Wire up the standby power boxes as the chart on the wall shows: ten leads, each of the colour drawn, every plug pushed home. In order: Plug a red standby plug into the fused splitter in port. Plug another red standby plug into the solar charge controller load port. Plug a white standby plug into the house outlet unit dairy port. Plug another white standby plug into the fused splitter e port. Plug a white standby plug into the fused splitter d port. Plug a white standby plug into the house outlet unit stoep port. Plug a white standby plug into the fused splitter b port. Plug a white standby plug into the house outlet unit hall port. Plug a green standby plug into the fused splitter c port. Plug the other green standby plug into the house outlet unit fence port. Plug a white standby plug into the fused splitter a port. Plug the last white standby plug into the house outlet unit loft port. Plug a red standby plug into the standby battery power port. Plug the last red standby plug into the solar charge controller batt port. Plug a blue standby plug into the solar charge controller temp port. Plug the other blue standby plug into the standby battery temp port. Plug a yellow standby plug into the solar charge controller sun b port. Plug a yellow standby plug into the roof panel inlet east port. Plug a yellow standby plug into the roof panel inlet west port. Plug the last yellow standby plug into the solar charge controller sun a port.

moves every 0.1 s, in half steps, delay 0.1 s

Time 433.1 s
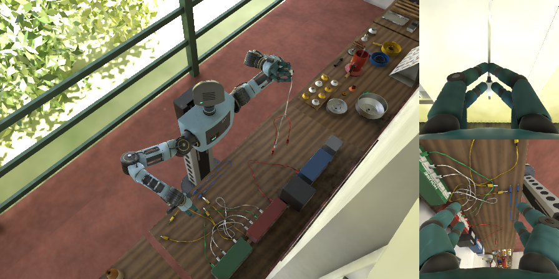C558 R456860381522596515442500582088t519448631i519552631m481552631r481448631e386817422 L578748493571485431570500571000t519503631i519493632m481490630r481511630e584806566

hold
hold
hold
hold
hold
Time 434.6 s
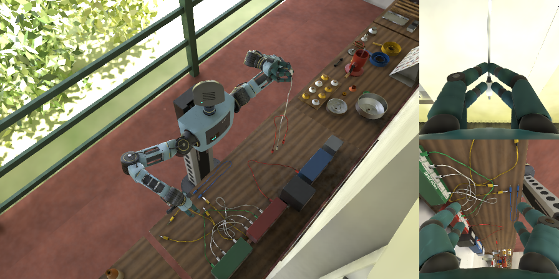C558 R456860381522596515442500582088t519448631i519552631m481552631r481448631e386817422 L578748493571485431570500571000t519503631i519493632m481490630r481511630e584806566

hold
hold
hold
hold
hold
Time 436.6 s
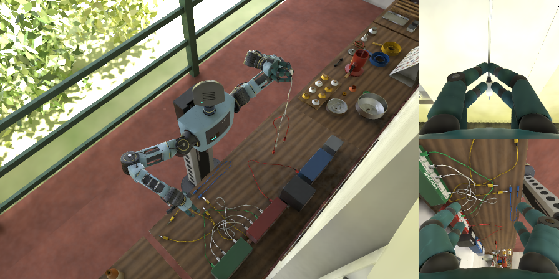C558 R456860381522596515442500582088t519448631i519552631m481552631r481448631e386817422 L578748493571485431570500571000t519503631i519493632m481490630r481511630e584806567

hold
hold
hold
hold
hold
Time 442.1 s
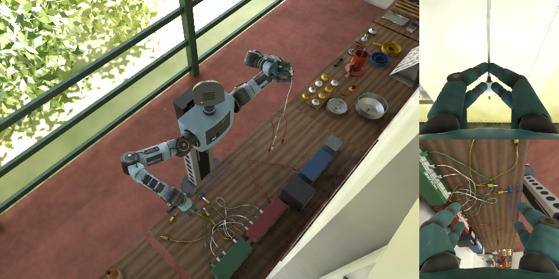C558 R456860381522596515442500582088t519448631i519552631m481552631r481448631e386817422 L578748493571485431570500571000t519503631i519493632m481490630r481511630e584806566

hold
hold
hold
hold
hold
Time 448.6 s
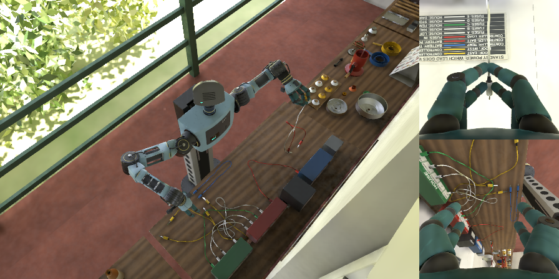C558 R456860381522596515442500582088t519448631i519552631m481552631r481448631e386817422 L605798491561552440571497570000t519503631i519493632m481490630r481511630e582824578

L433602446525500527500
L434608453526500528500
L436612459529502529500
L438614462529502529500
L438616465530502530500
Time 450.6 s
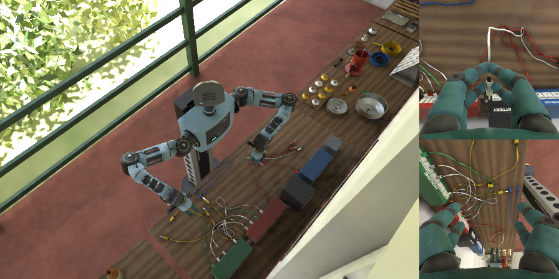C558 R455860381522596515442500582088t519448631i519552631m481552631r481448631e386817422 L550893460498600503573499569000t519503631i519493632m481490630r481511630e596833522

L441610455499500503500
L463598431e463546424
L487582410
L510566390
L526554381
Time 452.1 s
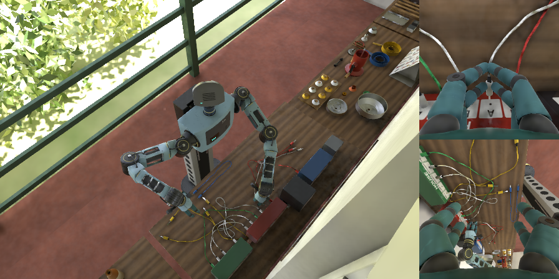C558 R455860381522596515442500582088t519448631i519552631m481552631r481448631e386817422 L555931412496600505573500569000t519503631i519493632m481490630r481511630e566854483

hold
hold
hold
hold
hold
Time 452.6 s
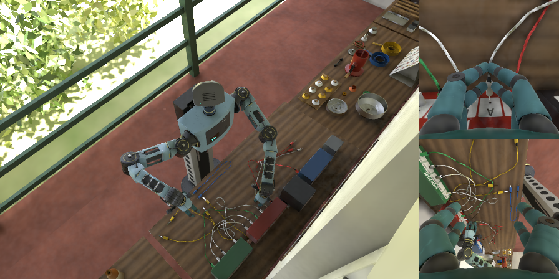C558 R455860381522596516442500582088t519448631i519552631m481552631r481448631e386817422 L556932411496600504573500569000t519503631i519493632m481490630r481511630e565855482

L502498503
hold
hold
L501498502
hold
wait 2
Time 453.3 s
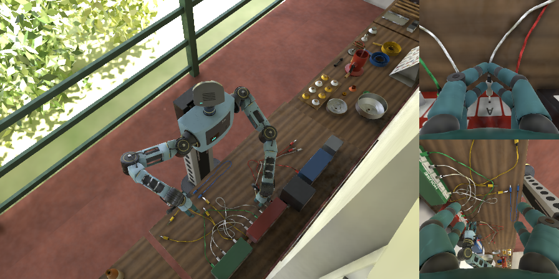C558 R455860381522596516442500582088t519448631i519552631m481552631r481448631e386817422 L557932411496600504573500569000t519503631i519493632m481490630r481511630e565855482

L499496503502500503500
L501494502504500507500
L503494501506500506500
L503496501505500504500
L504498499
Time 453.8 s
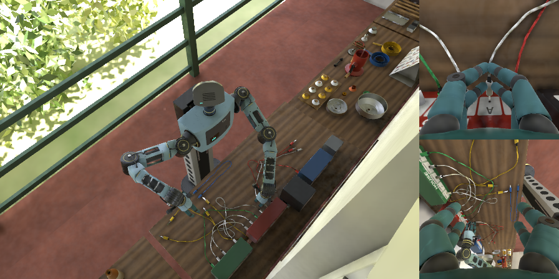C558 R455860381522596516442500582088t519448631i519552631m481552631r481448631e386817422 L557931411494600507573500569000t519503631i519493632m481490630r481511630e563854481

L504498499501500502500
L506498498
L505498497
L507498496
L507498496
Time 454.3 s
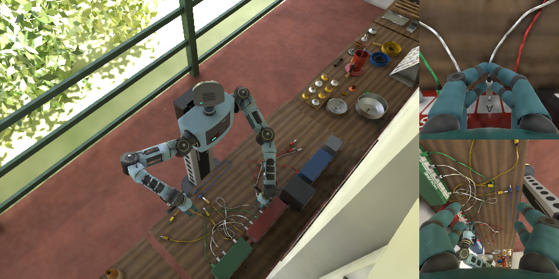C558 R455860381522596516442500582088t519448631i519552631m481552631r481448631e386817422 L558931410493599508573500569000t519503631i519493632m481490630r481511630e561854480

hold
hold
hold
hold
L504498499
L505498497
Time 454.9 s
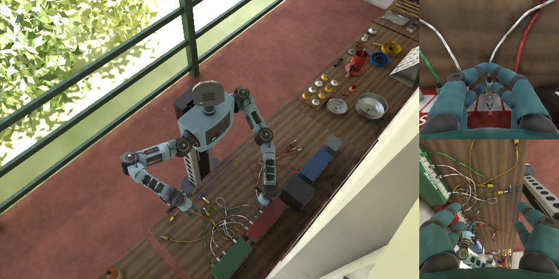C558 R455860381522596516442500582088t519448631i519552631m481552631r481448631e386817422 L558931409493599508573500569000t519503631i519493632m481490630r481511630e559854479

L507498496
L507498496
hold
L504500499
hold
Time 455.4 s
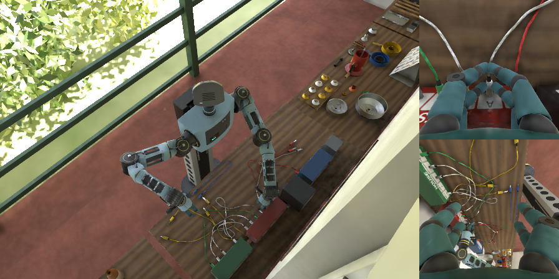C558 R455860381522596516442500582088t519448631i519552631m481552631r481448631e386817422 L559931408492599508573500569000t519503631i519493632m481490630r481511630e556854477

hold
hold
L501500502500500500500
hold
hold
hold
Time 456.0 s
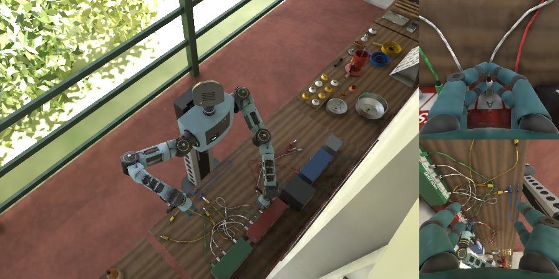C558 R455860381522596516442500582088t519448631i519552631m481552631r481448631e386817422 L559931408492599508573500569000t519503631i519493632m481490630r481511630e556854477

hold
L501498502t500486491i500524485m500521489r500478489
Lt500499497i500508494m500508496r500491496
Lt500511499i500494498m500496500r500503500
Lt500512500i500491499m500494500r500505500
Lm500494501
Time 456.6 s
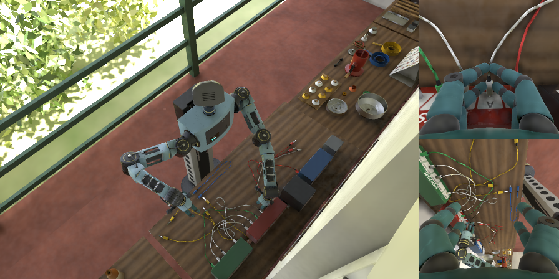C558 R455860381522596516442500582088t519448631i519552631m481552631r481448631e386817422 L559931408492599508573500569002t519509630i519492630m481488630r481513631e556854477

Lm500496501
L501498504m500499500
hold
hold
L498498504499500498500
L497504507492496491500
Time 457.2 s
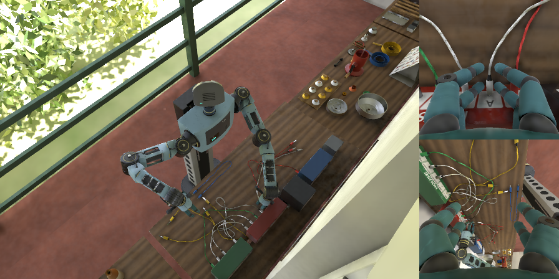C558 R455860381522596515442500582088t519448631i519552631m481552631r481448631e386817422 L560931408492599508573500569015t519516631i519485631m481484631r481516631e556854477

L492510510484492484500
L492510513483492485500
hold
hold
hold
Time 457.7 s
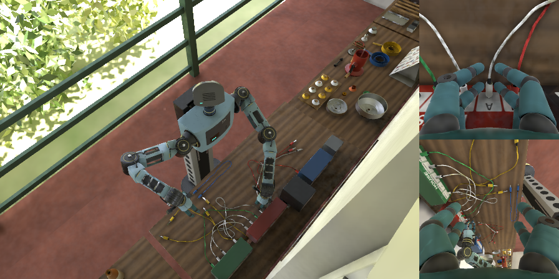C558 R456860381522596516442500582088t519448631i519552631m481552631r481448631e386817422 L559933409500600500570500571016t519516631i519485631m481484631r481516631e564855482

hold
hold
Lt500495500i500504500m500504500r500496500
hold
Lt500495500i500504500m500504500r500496500
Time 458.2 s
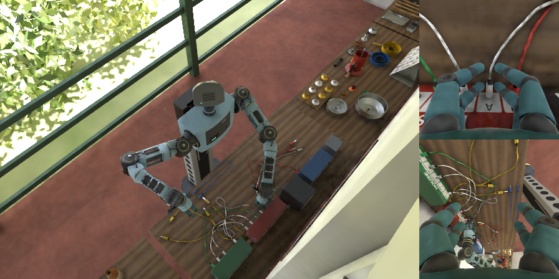C558 R455860381522596516442500582088t519448631i519552631m481552631r481448631e386817422 L559933409500600500570500572015t519516631i519485631m481484631r481516631e565855483

Lt500495500i500504500m500504500r500496500
Lt500495500i500504500m500499500r500501500
Lt500495500i500504500m500499500r500501500
Lt500494500i500504500
Lt500494500i500505500
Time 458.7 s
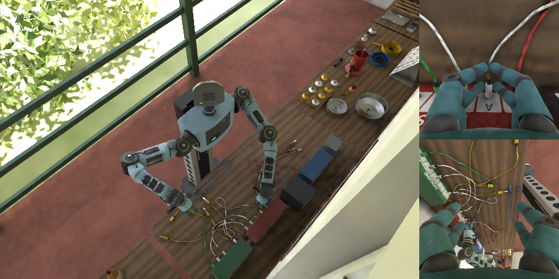C558 R455860381522596516442500582088t519448631i519552631m481552631r481448631e386817422 L559933409500600500570500572002t519508632i519490631m481486631r481514631e565855483

Lt500493499i500506500
Lt500494498i500506498m500504499r500496499
Lt500485492i500520490m500518493r500482493
Lt500476486i500531480m500530484r500471484
Lt500473483i500536475m500534479r500467480
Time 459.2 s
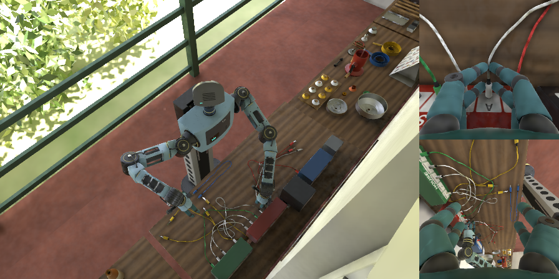C558 R455860381522596516442500582088t519448631i519552631m481552631r481448631e386817422 L559933409500600500570500572000t519507633i519491632m481488631r481511631e565855483

hold
hold
hold
hold
hold
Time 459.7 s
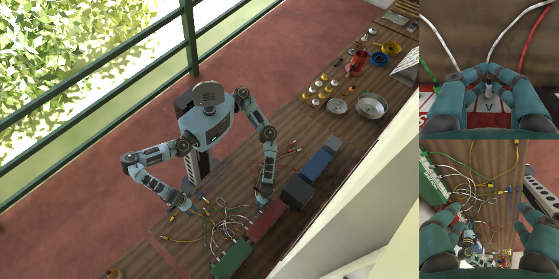C558 R455860381522596516442500582088t519448631i519552631m481552631r481448631e386817422 L559933409500600500570500572000t518505632i519492632m481489631r481511631e565855483

L504498499
L507498496
L512498492
L515498490
L515500487
L517500489
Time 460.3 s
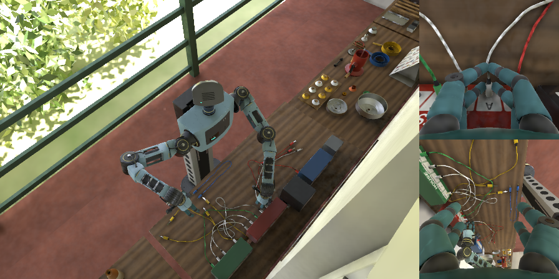C558 R455860381522596515442500582088t519448631i519552631m481552631r481448631e386817422 L559933408500600500570500571000t518505632i519492632m481489631r481511631e563855481

hold
L510500493r500468479
hold
hold
hold
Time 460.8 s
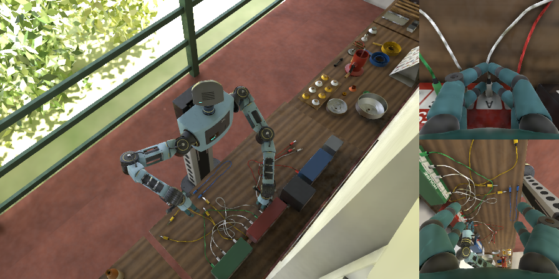C558 R455860382522596515442500582088t519448631i519552631m481552631r481448631e386817422 L560933408500600500570500571000t518504632i519492632m481489631r481511631e561855480

L506500498t500476485i500534477m500532480r500468480
L501500502t500484490i500525485m500523487r500477487
L501500504t500501497i500505495m500506496r500494496
L499496503t500513499i500490499m500493500r500507500
L499486506t500515500i500487500m500491501r500509501
L494470509t500512500i500487501m500491501r500509501
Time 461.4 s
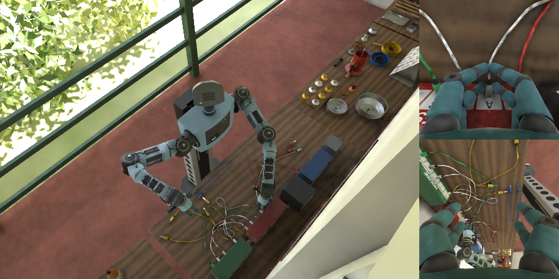C558 R456860381522596516442500582088t519448631i519552631m481552631r481448631e386817421 L560933408500600500570500572003t519510631i519491630m481487630r481513630e563855481

L478450524t500505501i500494501m500495501r500504501
L467436544t500501500m500499500r500501500
L484444580501496502500t500499500e581470559
L514462614501488502500e596476590
L553480633502476503500e598482610
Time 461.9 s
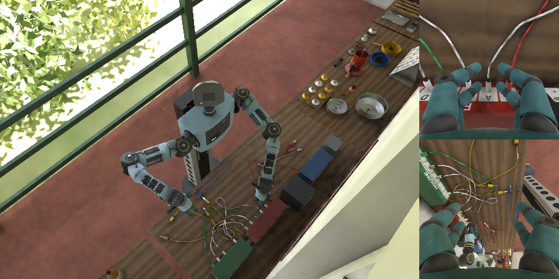C558 R455860381522596516442500582088t519448631i519552631m481552631r481448631e386817422 L556924413501600499570500572024t518520631i519480631m481480631r481520631e573851487

L581492638502464503500e589486621
L599496636503452505500
L605500634505444504500
L608500632505440504500
L608500632504440502500
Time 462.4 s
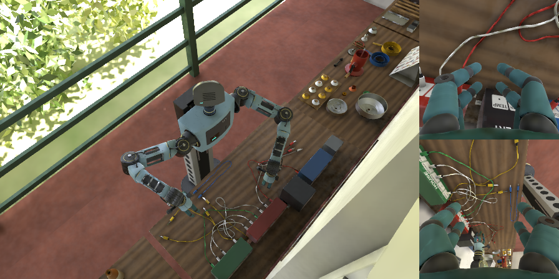C558 R456860381522596516442500582088t519448631i519552631m481552631r481448631e386817422 L569921437500600499553501585024t518520631i519480631m481480631r481520631e591848512

L608500632502440503500
L609500634502440503500e514480628
L611500633502438503500e504474625
L610500631502438503500
L610500631502440503500
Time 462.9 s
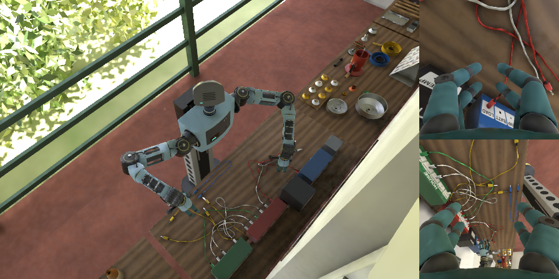C558 R455860381522596516442500582088t519448631i519552631m481552631r481448631e386817422 L591921463498600499514501599024t518520631i519480631m481480631r481520631e596845539

L607500631502442503500
L607504631501448502500
L604514626501456502500
L587532608500470500500
L567546582500482500500
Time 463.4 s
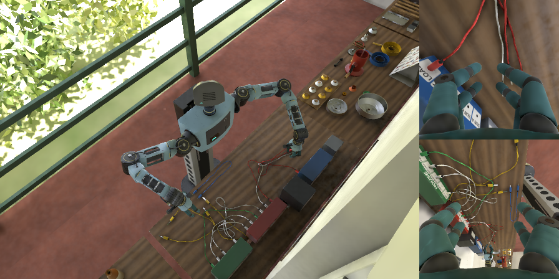C558 R456860381522596516442500582088t519448631i519552631m481552631r481448631e386817422 L616922491495600498471500596024t518520631i519480631m481480631r481520631e592842560

L543550553
L526544531
L511528517
L503514508
hold
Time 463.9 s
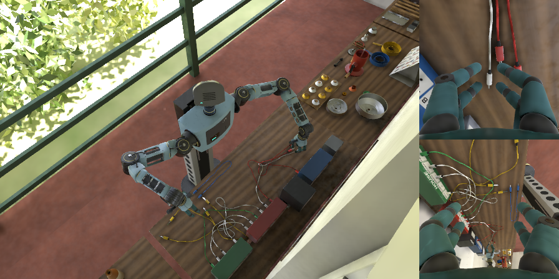C558 R456860381522596516442500582088t519448631i519552631m481552631r481448631e386817422 L625931502495600498463500593024t518520631i519480631m481480631r481520631e591843562

hold
hold
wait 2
L497500499
hold
hold
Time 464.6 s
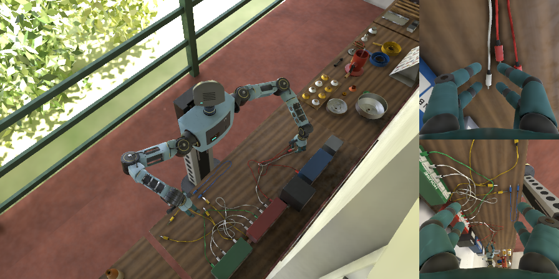C558 R456860381522596515442500582088t519448631i519552631m481552631r481448631e386817422 L625932503495600498463500593024t518520631i519480631m481480631r481520631e591843562

hold
L504508499t500499500i500501500m500501500r500499500
L509516499500502500500t500495498i500509497m500509497r500492497
L512526499500504500500t500497500i500503500m500503500r500497500
L512532499500506500500t500494498i500510497m500510497r500490497
L508532502t500502501i500499501m500498501r500502501
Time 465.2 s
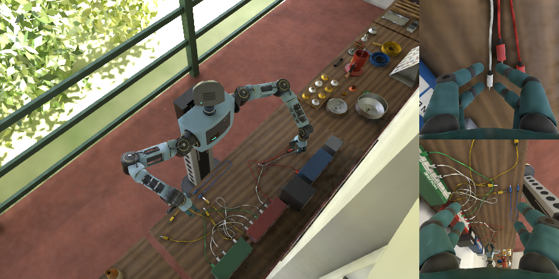C558 R456860381522596515442500582088t519448631i519552631m481552631r481448631e386817422 L626934502495600498464500593016t518517630i519485630m481485630r481516630e591845561

L504530502t500501501i500497501e505506482
L501522502r500504502
L499514503r500502501
hold
hold
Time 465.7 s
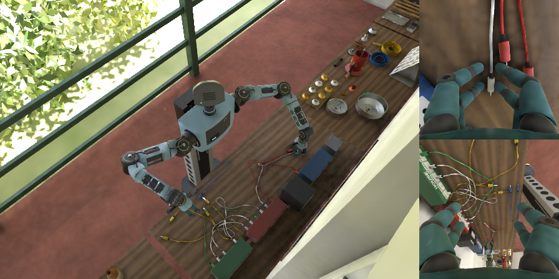C558 R456860381522596515442500582088t519448631i519552631m481552631r481448631e386817422 L628940502495600498466500594017t518517631i519483631m481484631r481517631e592846558

L498502501
hold
hold
Lt500495500i500505500m500504500r500495500
hold
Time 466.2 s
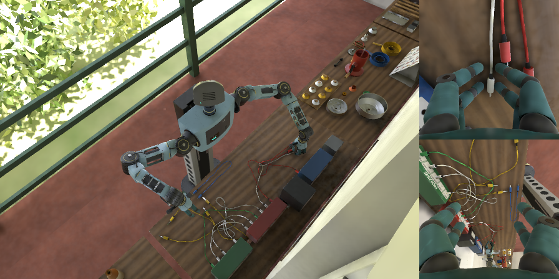C558 R456860381522596515442500582088t519448631i519552631m481552631r481448631e386817422 L628940502495600498466500594017t518517631i519483631m481483631r481517631e592846557

L498500501t500495500i500505500m500504500
Lt500495500i500505500m500504500r500495500
Lt500495500i500505500m500504500r500495500
Lt500495500i500505500m500499500r500500499
Lt500495500i500505500m500499500r500500499
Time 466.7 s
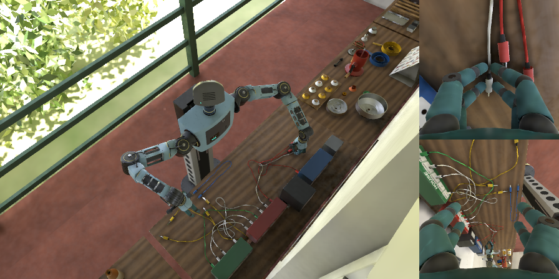C558 R456860381522596515442500582088t519448631i519552631m481552631r481448631e386817422 L627940502495600498466500594001t518508631i519491631m481488631r481513632e592846557

Lt500494500i500505500
Lt500494499i500506499
Lt500494499i500507499r500501500
Lt500496498i500505498m500501500r500499500
Lt500489495i500515493m500511496r500489496
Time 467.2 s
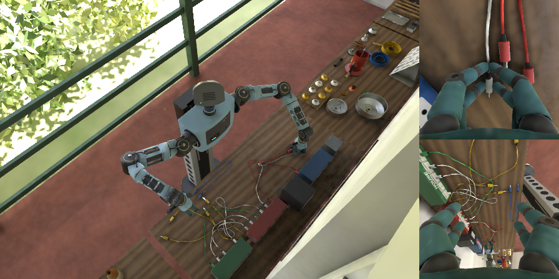C558 R456860381522596515442500582088t519448631i519552631m481552631r481448631e386817422 L627940502495600498466500594000t518506633i519492633m481487631r481514631e592846557

Lt500482490i500524486m500521490r500479490
Lt500478487i500530481m500527485r500474486
hold
Lm500525486
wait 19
L498498501
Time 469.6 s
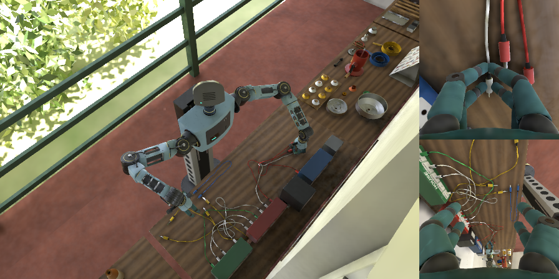C558 R456860381522596515442500582088t519448631i519552631m481552631r481448631e386817422 L627940502495600498466500594000t518503631i519493632m481490630r481511630e592846557

L498488501498502501500
L497472499499502503500
L491450489499508506500
L483434478499516506500
L464426457498534504500
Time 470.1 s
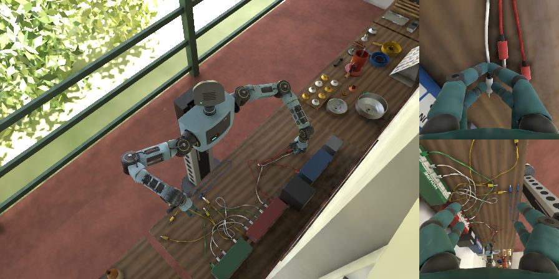C558 R456860381522596515442500582088t519448631i519552631m481552631r481448631e386817422 L627935501493600498468500595000t518503631i519493632m481490630r481511630e592845559

L448426436499552503500
L432430420501574502500
L425438410501592502500t500481489
L420448409500604500500
L414456411500610500500e517492436
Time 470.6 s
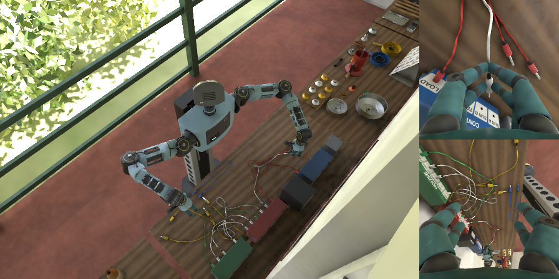C558 R456860381522596515442500582088t519448631i519552631m481552631r481448631e386817422 L615921487492600501513500599000t519503631i519493632m481490630r481511630e593842556

L407468415500612500500
L402478419501614502500
L398488419501614502500
L396494421501614502500
L394496422500614500500
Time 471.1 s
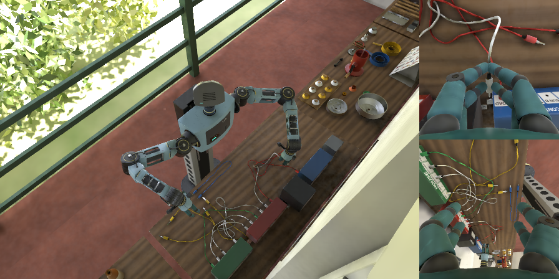C558 R456860381522596515442500582088t519448631i519552631m481552631r481448631e386817422 L596916470495600507580499560000t519504631i519493632m481490630r481511630e596842542

L393496423498614501500e494502405
L394496424498614501500
L393498427498614501500
L388506438498614501500
L384514450498614501500
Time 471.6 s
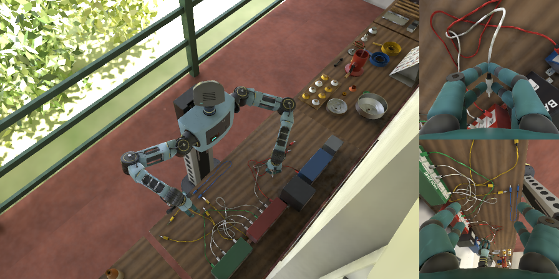C558 R455860381522596515442500582088t519448631i519552631m481552631r481448631e386817422 L575915454502600509599500483000t519504631i519493632m481490630r481511630e595843523

L379526470498612501500
L377536489500606500500e470512431
L376544502498592501500
L376548509498576501500
L376550509498554501500
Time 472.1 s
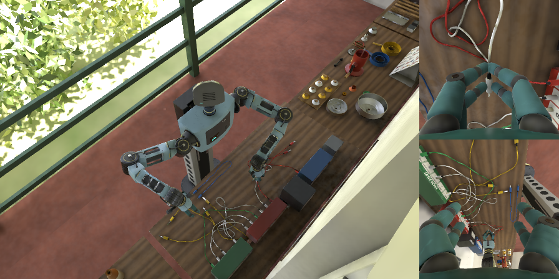C558 R455860381522596515442500582088t519448631i519552631m481552631r481448631e386817422 L550922449507600505561500421000t519504631i519493632m481490630r481511630e589846507

L380550511498536501500
L393554509499520503500
L413556508
L441554506498502504500
L465548505496500505500
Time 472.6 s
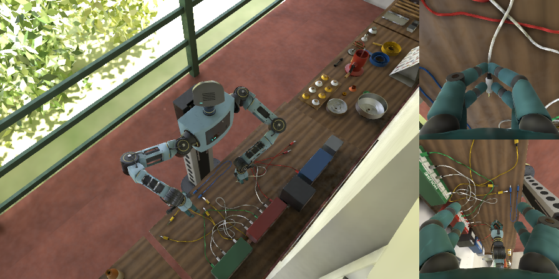C558 R455860381522596516442500582088t519448631i519552631m481552631r481448631e386817422 L530932450508600504543500410000t519504631i519493632m481490630r481511630e580854496

L482536505496500505500
L493524504
L498514504
hold
hold
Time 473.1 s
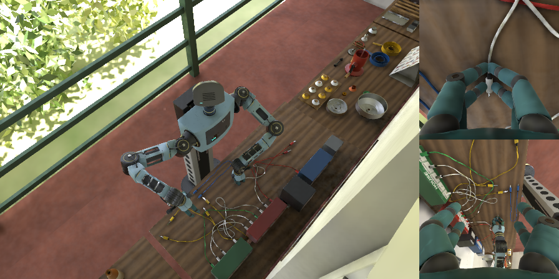C558 R456860381522596516442500582088t519448631i519552631m481552631r481448631e386817422 L525939450505600502543500410000t519504631i519493632m481490630r481511630e577858495

L501500502498500501500
hold
hold
L499498503
hold
hold
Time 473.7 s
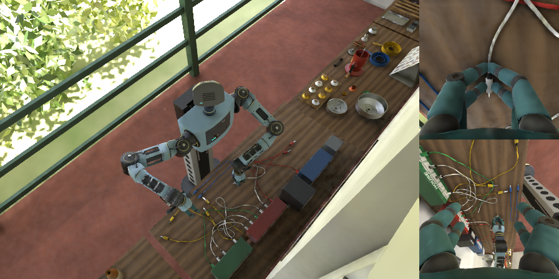C558 R455860381522596516442500582088t519448631i519552631m481552631r481448631e386817422 L525940450505600502543500410000t519504631i519493632m481490630r481511630e577858496

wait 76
Lt500482490i500527483m500523487r500477488
Lt500494495i500514491m500513494r500487494
Lt500509499i500496498m500497499r500502499
Lt500517500i500486500m500490501r500509501
Lt500517501i500484501m500489501r500510501
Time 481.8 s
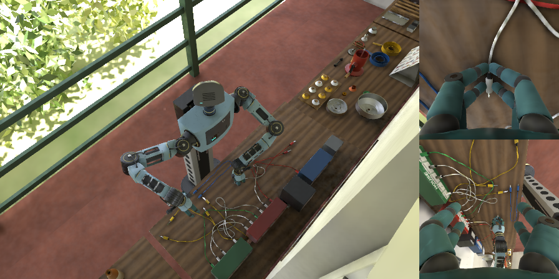C558 R455860381522596516442500582088t519448631i519552631m481552631r481448631e386817422 L525940450505600502543500410000t519508630i519492630m481488630r481513630e577858496

Lt500510501i500489501
Lt500503500m500496500r500504500
Lm500499500r500501500
hold
hold
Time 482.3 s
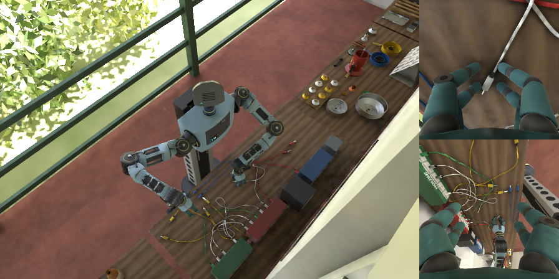C558 R455860381522596516442500582088t519448631i519552631m481552631r481448631e386817422 L525940450505600502543500410026t519521631i519479631m481478631r481521631e577858496

L499492503
L499480503
L502462503
L505434504
L519416514500492500500
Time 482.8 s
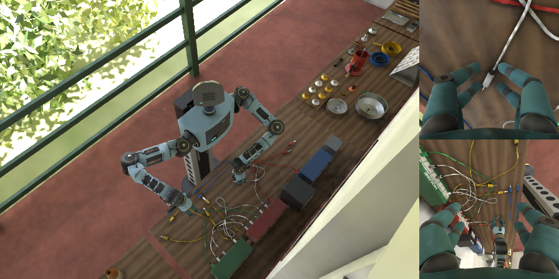C558 R455860381522596516442500582088t519448631i519552631m481552631r481448631e386817422 L525936450505600502543500410027t519521631i519479631m481479631r481521631e578857496

L548412533500472500500
L578428551503446501500
L592454561503420501500
L595478562501402502500e550486599
L590492558502392499500e540490596
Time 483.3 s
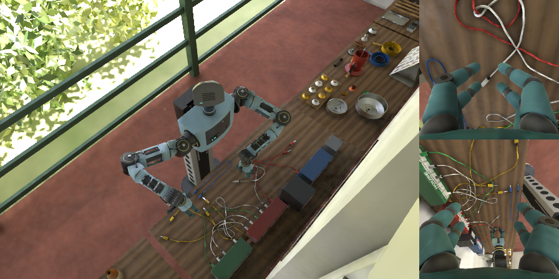C558 R455860381522596516442500582088t519448631i519552631m481552631r481448631e386817422 L537922457503600503568500427027t519521631i519479631m481479631r481521631e588850506

L585498554502388499500
L581500552502386499500
L579500553502388499500
L580500555500388500500
L580500555500388500500
